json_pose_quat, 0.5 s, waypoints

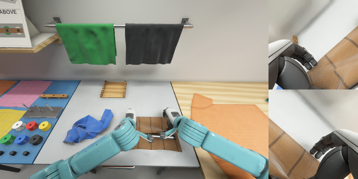R 448 -170 782, 13 0 -99, 99 -1 13, 61, tips 15 8 124, 21 83 126, 4 83 125. L 443 11 783, 15 0 -99, -99 1 -15, 55, tips 15 -10 124, 21 -80 125, 4 -81 125. Base. Head 0 45. Camera 180 0 1290, 71 0 -71, 0 -100 0
{"right": {"position": [0.448, -0.170, 0.782], "rotation": [0.047, 0.709, 0.702, 0.047], "gripper": 0.061, "thumb": [0.015, 0.008, 0.124], "index": [0.021, 0.083, 0.126], "middle": [0.004, 0.083, 0.125]}, "left": {"position": [0.443, 0.011, 0.783], "rotation": [0.053, -0.703, 0.707, -0.053], "gripper": 0.055, "thumb": [0.015, -0.010, 0.124], "index": [0.021, -0.080, 0.125], "middle": [0.004, -0.081, 0.125]}, "base": [0.000, 0.000, 0.000], "head": [0.001, 0.785]}

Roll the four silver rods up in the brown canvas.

{"right": {"position": [0.442, -0.171, 0.782], "rotation": [0.042, 0.710, 0.702, 0.041], "gripper": 0.076, "thumb": [0.015, -0.002, 0.124], "index": [0.021, 0.089, 0.126], "middle": [0.004, 0.090, 0.125]}, "left": {"position": [0.437, 0.011, 0.782], "rotation": [0.044, -0.704, 0.708, -0.044], "gripper": 0.064, "thumb": [0.015, -0.007, 0.124], "index": [0.021, -0.087, 0.125], "middle": [0.004, -0.086, 0.125]}, "head": [0.003, 0.784]}
